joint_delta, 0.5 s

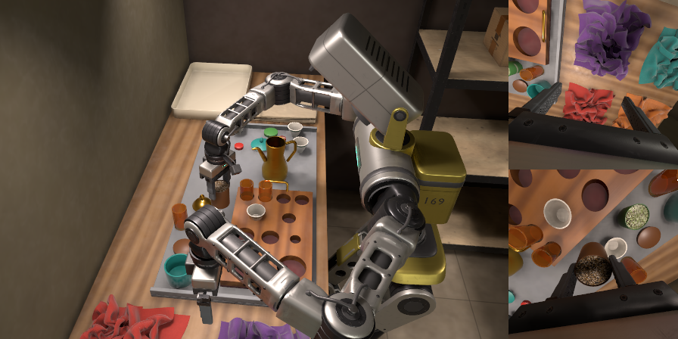R joints 86 27 -89 88 -94 89 -89, 482 -98 140, 0 0 -100, 50 86 0, 56. L joints 107 67 -96 103 -81 98 -144, 420 340 252, 0 0 -100, 0 100 0, 110. Torso joints 374. Base. Camera 274 881 1063, 8 -76 -65, -99 -10 0

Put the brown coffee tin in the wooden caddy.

R476420484602473492684491 B500500500
